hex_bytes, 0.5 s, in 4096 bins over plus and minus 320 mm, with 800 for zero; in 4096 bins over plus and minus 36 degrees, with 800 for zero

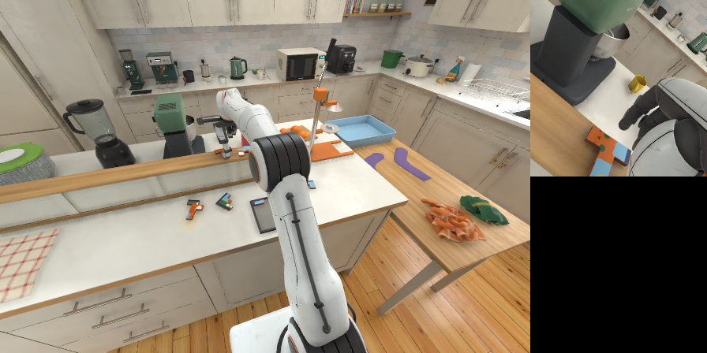R -195 523 806, -1 100 1, -40 -1 92, 67, tips 21 6 177, 21 127 178, 9 62 105, -14 57 93, -30 55 85. Base. Head -17 41. Camera 742, 0 66 75, 100 0 0

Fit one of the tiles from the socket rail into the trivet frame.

80780286E80080080095F80282A8008017D0800800800800800800800800800800800800800800800
